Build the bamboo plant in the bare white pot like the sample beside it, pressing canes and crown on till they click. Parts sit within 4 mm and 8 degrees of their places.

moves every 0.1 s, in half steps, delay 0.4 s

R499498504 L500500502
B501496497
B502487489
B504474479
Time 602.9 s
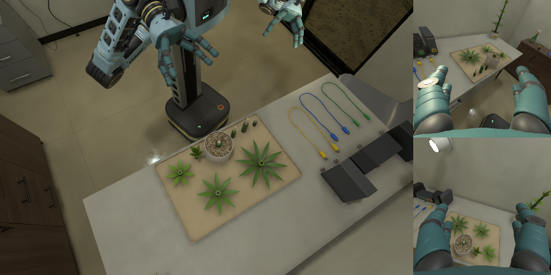C565 R496599343559534427429480433112t519434631i519566631m481566631r481434631e419642377 L579647425471539413405477521112t519566631i519434631m481434631r481566631e589680526

R491504493 L493498495 B506461468
B507451460
B508444454
B508440452
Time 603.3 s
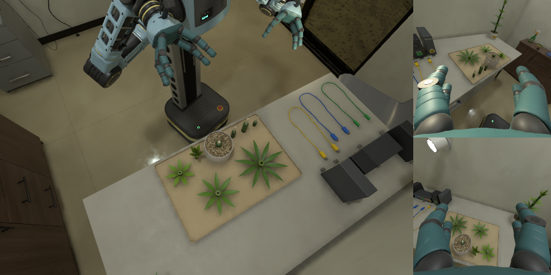C565 R490598340557534425427480435112t519434631i519566631m481566631r481434631e413642375 L576647419468539413406477524112t519566631i519434631m481434631r481566631e587680519

B508440452
B507444454
B507451459
B506460467
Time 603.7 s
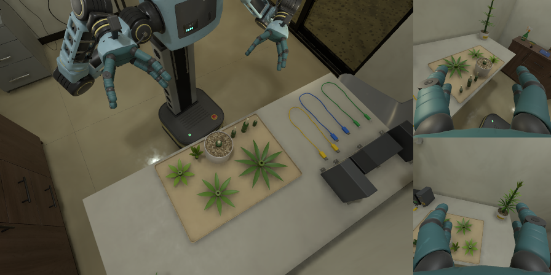C565 R457599321547534419419481445112t519434631i519566631m481566631r481434631e387643368 L552647390458539418409477536112t519566631i519434631m481434631r481566631e577680489

B504472477
B502485488
hold
hold
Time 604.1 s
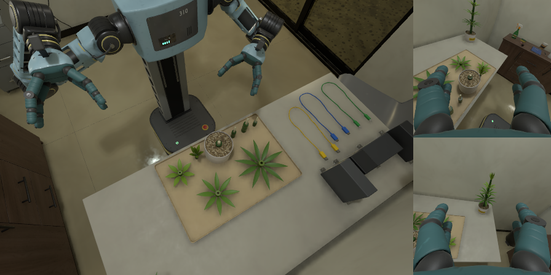C565 R427600310538534414414481454112t519434631i519566631m481566631r481434631e366643365 L529647368449540423414477545112t519566631i519434631m481434631r481566631e567680467

hold
hold
hold
hold
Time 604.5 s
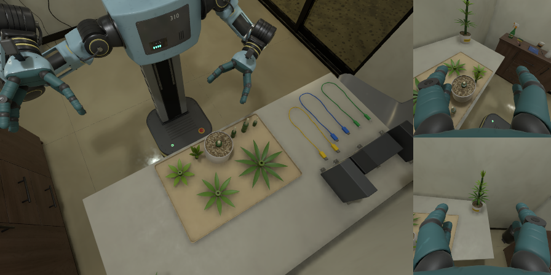C565 R419599309536534413412481456112t519434631i519566631m481566631r481434631e356642364 L523647363447539425415477548112t519566631i519434631m481434631r481566631e562680457

hold
hold
hold
hold
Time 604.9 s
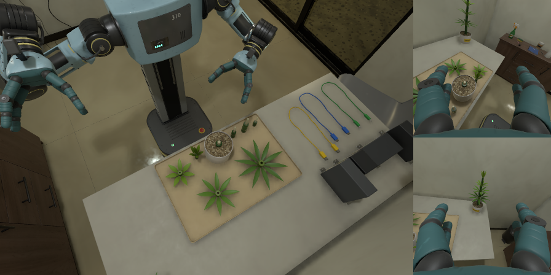C565 R419599308536534413412481456112t519434631i519566631m481566631r481434631e356643364 L523647362447539425415477548112t519566631i519434631m481434631r481566631e562680457

hold
L512516504500502498500t500493500i500507500m500507500r500493500
L526534504501506494500t500488500i500512500m500512500r500488500
L545564507504514488500t500488500i500512500m500512500r500488500
L562584507505520481500t500489500i500511500m500511500r500489500
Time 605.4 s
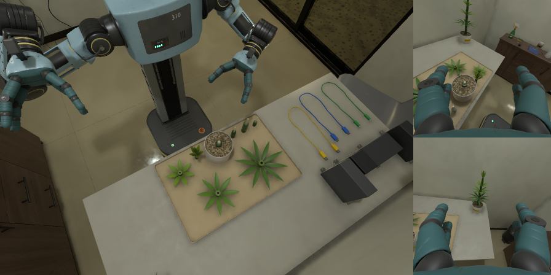C565 R419599308536534413412480456112t519434631i519566631m481566631r481434631e356643364 L523647363447539425415477548112t519566631i519434631m481434631r481566631e562680457

L573600509508526475500t500489500i500511500m500511500r500489500
L577606512508528471500t500489500i500511500m500511500r500489500e509490520
L575608510509530469500t500489500i500511500m500511500r500489500e511488508
L571610509509532469500t500489500i500511500m500511500r500489500e512488498
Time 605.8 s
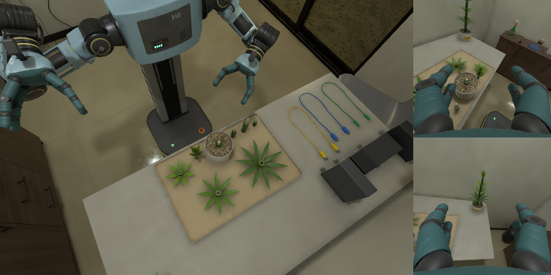C565 R419599308536534413412481456112t519434631i519566631m481566631r481434631e356643364 L527652363446541427416479551095t519555631i519444631m481444631r481556631e562680460

L568612508511532469500t500489500i500511500m500511500r500489500e516486490
L566614506511530469500t500488500i500511500m500511500r500489500e515488484
L558612505508526473500t500495500i500511500m500511500r500489500e509492483
L546606503506522477500t500495500i500505500m500505500r500495500e503498482
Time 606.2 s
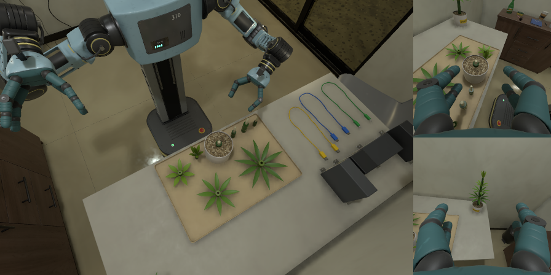C565 R419599308536534413412481456112t519434631i519566631m481566631r481434631e356643364 L539670365442553438423489563070t519542631i519456631m481456631r481544631e563679465

L528586502505516483500t500499500
L514562500t500491498i500511497m500511497r500489497
L504534499t500498499i500502499m500502499r500498499
Lt500492498i500513497m500513497r500487497
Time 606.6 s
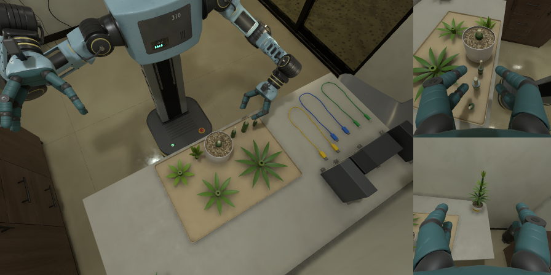C565 R420599308536534413412480456112t519434631i519566631m481566631r481434631e356643364 L552693366442567454436498577043t519529631i519470632m481470632r481530632e565677462

L500502502500500498500t500503501i500498501m500498501r500502501
Li500497501m500497501r500503501
L500498502
hold
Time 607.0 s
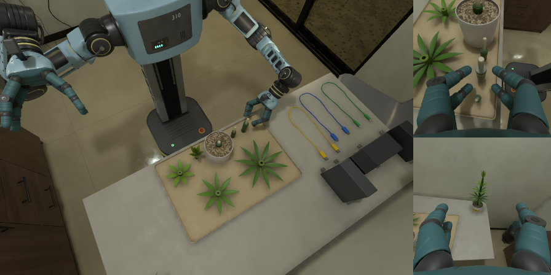C565 R419599308536534413412480456112t519434631i519566631m481566631r481434631e356643364 L555703366444571458440500580032t519524630i519476630m481476630r481524630e564677461

hold
hold
L499498504
hold
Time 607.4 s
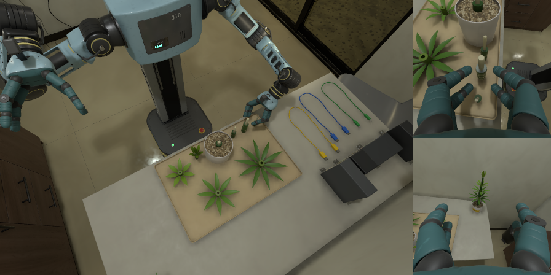C565 R419599308536534413412480456112t519434631i519566631m481566631r481434631e356643364 L555703366444572459441500580035t519526631i519475631m481475631r481525631e565677461

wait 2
L496508499
L494518497
L493528495
L493530495
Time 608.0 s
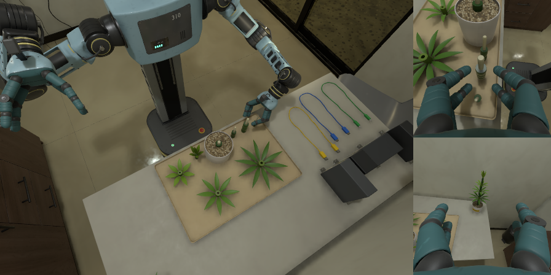C565 R419599308536534413412480456112t519434631i519566631m481566631r481434631e356643364 L555703366444572459440500580036t519526631i519474631m481474631r481526631e565677461

L492528497
L494524499
L496518499
L496512499
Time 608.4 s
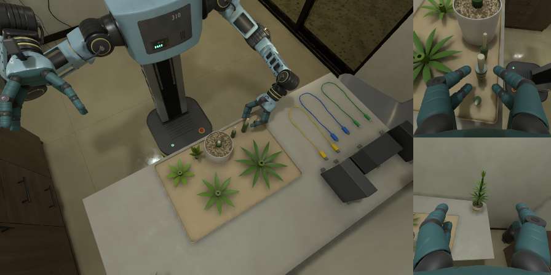C565 R419599308536534413412480456112t519434631i519566631m481566631r481434631e356643364 L554707365444572459440500580036t519526631i519474631m481474631r481526631e564678461

hold
hold
hold
L502502502t500494500i500506500m500506500r500494500
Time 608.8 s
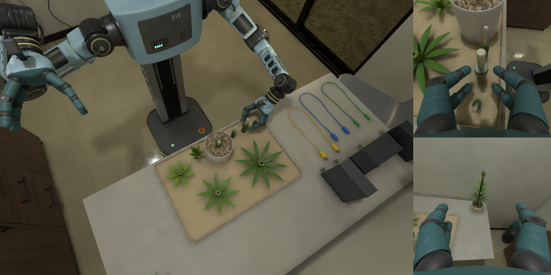C565 R419599308536534413412480456112t519434631i519566631m481566631r481434631e356643364 L553711364444572459441500580036t519526631i519474631m481474631r481526631e563679460

L502504502t500488500i500512500m500512500r500488500
Lt500496499i500506499m500506499r500494499
Lt500484494i500524491m500524491r500476491
Lt500496499i500504499m500504499r500496499
Lt500483494i500523490m500521491r500479491
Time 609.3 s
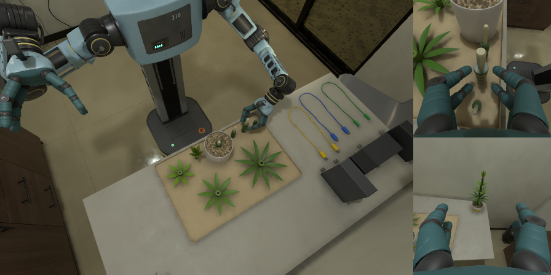C565 R419599308536534413412480456112t519434631i519566631m481566631r481434631e356643364 L553711364444572459440500580031t519523631i519476631m481476631r481524631e562679460

Lt500471485i500539475m500529480r500471480
L502498502t500466479i500547463m500536470r500464470
L502486502t500469481i500546465m500532474r500468474
L500474502t500470482i500545467m500531475r500469475
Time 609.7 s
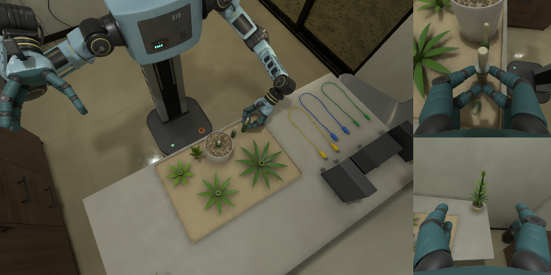C565 R419599308536534413412480456112t519434631i519566631m481566631r481434631e356643364 L553712364444572459440500580019t519517630i519482631m481492627r481508627e562679460

L498456502500498500500t500471484i500544469m500529477r500471477
L496440499500496500500i500544470m500529478r500471478
L487420490500490500500t500472484i500543470m500528478r500472478e507492491
L475404480500484500500t500473485i500543471m500528479r500472479
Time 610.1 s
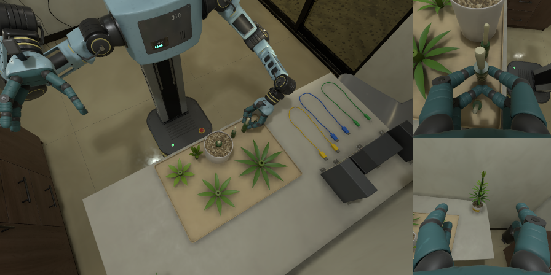C565 R419599308536534413412480456112t519434631i519566631m481566631r481434631e356643364 L553710364444572459440500580017t519515630i519482631m481495626r481505626e563679460

L458394469500476502500
L447394462500472502500
L434400454500470502500
L425412446498468500500e490500434
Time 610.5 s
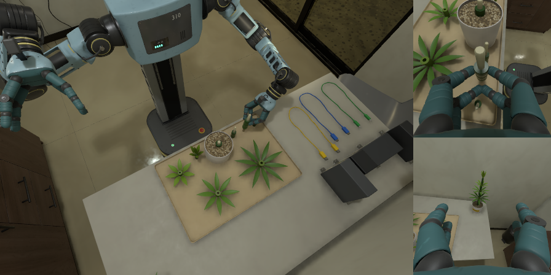C565 R420599308535534413412480456112t519434631i519566631m481566631r481434631e356643364 L551698363447572456436500577017t519515630i519482631m481495626r481505626e565677459

L414432440498468500500e479504424
L404454437498470502500e468508420
L402484437500474502500t500473486i500542472m500527480r500473480e461512427
L409506444498478502500
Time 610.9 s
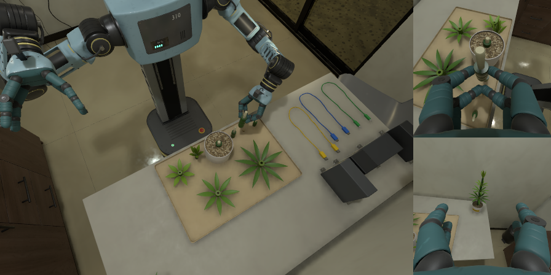C565 R419599308535534413412480456112t519434631i519566631m481566631r481434631e356642364 L541681354455572448424500565017t519515630i519482631m481495626r481505626e565676451

L433524459498484500500
L459530476
L481528491500496500500
L494522499t500474486
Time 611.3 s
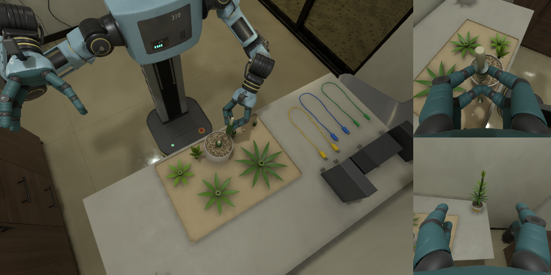C565 R419599308535534413412481456112t519434631i519566631m481566631r481434631e356642364 L526676343464572441414500552017t519515630i519482631m481495626r481505626e559677438

L500514502
L502510502
hold
hold
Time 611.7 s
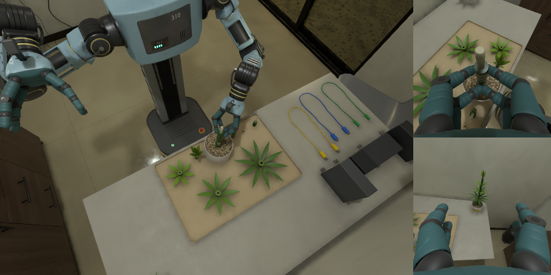C565 R419599308536534413412481456112t519434631i519566631m481566631r481434631e356642364 L520681339467572439412500548017t519515630i519482631m481495626r481505626e556679436

Li500543471
hold
hold
hold
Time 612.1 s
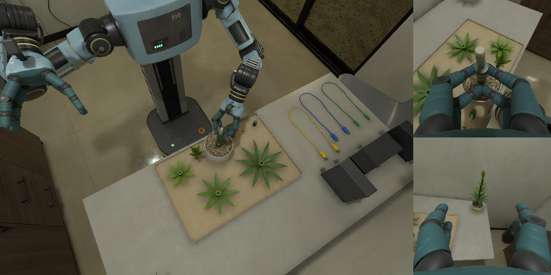C565 R419599308536534413412481456112t519434631i519566631m481566631r481434631e356643364 L520682339467572439412500548017t519515630i519482631m481495626r481505626e556680437

hold
L501498504
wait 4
L499502504496500499500
L499504506494500497500
L499508506
L499510504
L500512502
L502512502
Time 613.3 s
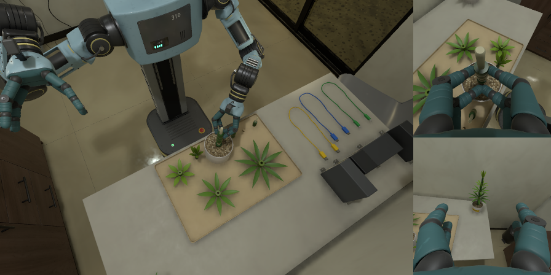C565 R419599308536534413412481456112t519434631i519566631m481566631r481434631e356643364 L520682339467571438412501548017t519515630i519482631m481495626r481505626e556680438

L502512502
L501512504
L499514504
L502512502
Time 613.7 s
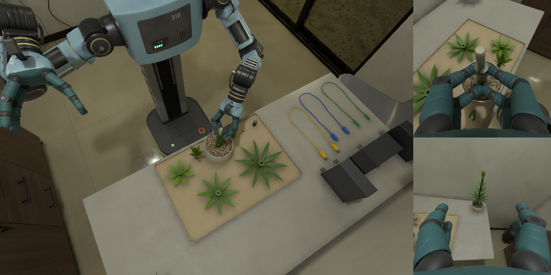C565 R419599308536534413412481456112t519434631i519566631m481566631r481434631e356643364 L520684339468571438412502548017t519515630i519482631m481495626r481505626e556681439

L502508502
hold
hold
L500506502
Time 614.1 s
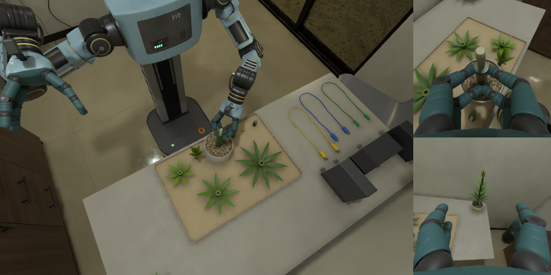C565 R419599308536534413412481456112t519434631i519566631m481566631r481434631e356643364 L520687339468571438412502548017t519515630i519482631m481495626r481505626e556681440

L500512500
L498516500
L498520500
L500520500
Lt500472485i500542472
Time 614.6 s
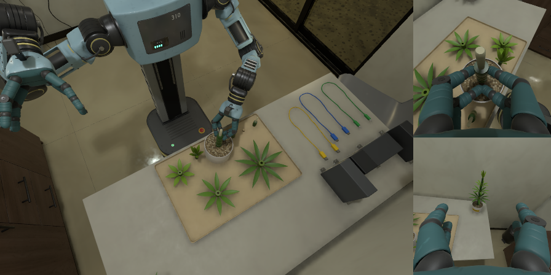C565 R419599308536534413412481456112t519434631i519566631m481566631r481434631e356643364 L520687339468571437412502548017t519515630i519482631m481495626r481505626e556681441

L500512502e492506497
L501502504
hold
hold
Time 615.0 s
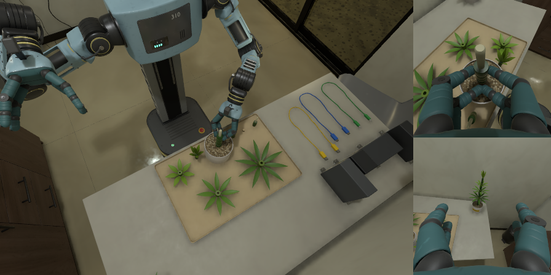C565 R419599309536534413412481456112t519434631i519566631m481566631r481434631e356643364 L520688339468570436412503548017t519515629i519482631m481495626r481505626e556682441

hold
hold
L499498504
L501494504
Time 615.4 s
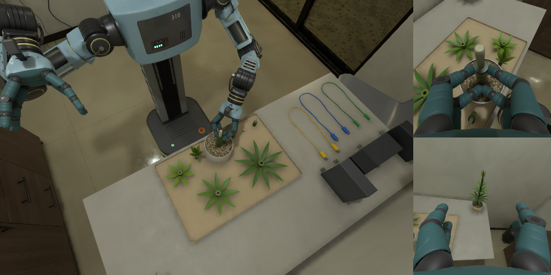C565 R419600308536534413412481456112t519434631i519566631m481566631r481434631e356643364 L520688339468571437412503548017t519515630i519482631m481495626r481505626e555682441

hold
L501494504
hold
hold
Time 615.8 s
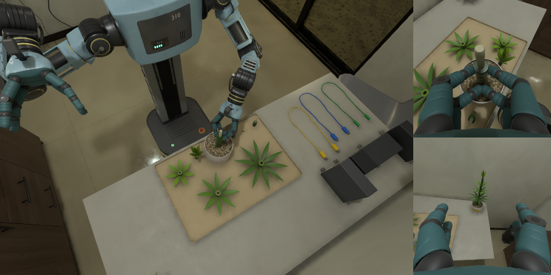C565 R419599308536534413412481456112t519434631i519566631m481566631r481434631e356642364 L520688339468571437412503548017t519515630i519482631m481495626r481505626e555682441

L501496504t500485494i500524490m500515492r500485492
L501498504t501500500i500500499m500499500r500499500
Lt500502500i500498500m500498500r500502500
Lt500504500i500496500m500496500r500504500
Lt500508500i500493500m500489501r500512501
L501498504t500509501i500493500m500486503r500514503
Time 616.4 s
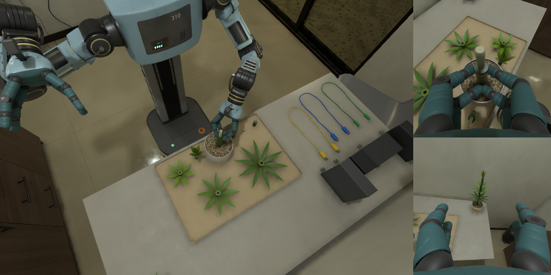C565 R419599308536534413412481456112t519434631i519566631m481566631r481434631e356642364 L520687339468571438412502548019t519516630i519481631m481494627r481506627e556682440

L505488509t500505501i500497500m500487503r500514503
L512476516m500491503
L531464521500498500500m500494501r500506501
L554462520500494500500m500496501
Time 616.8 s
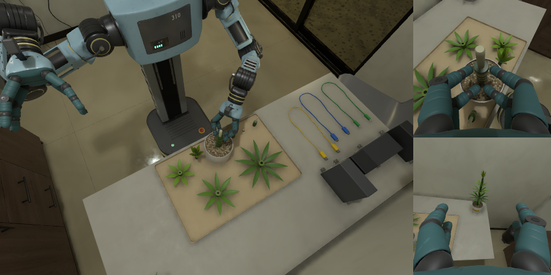C565 R419599308536534413412481456112t519434631i519566631m481566631r481434631e356642364 L520687339468571438412502548030t519522630i519476631m481487628r481512628e556682440

L580476506502488500500r500502501
L599496489502482500500e517486507
L602522467504480501500e507492497
L598542454504478501500e500496490
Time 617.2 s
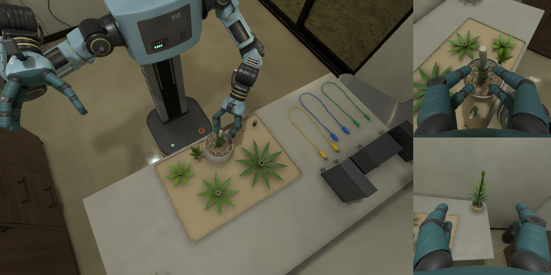C565 R419599308536534413412481456112t519434631i519566631m481566631r481434631e356643364 L523683342468571437412502547035t519525631i519474631m481476631r481524630e557681441

L589556445502476500500e495498481
L584566442502474498500e490500474
L578570439502474498500e485500467
L574574440502476498500
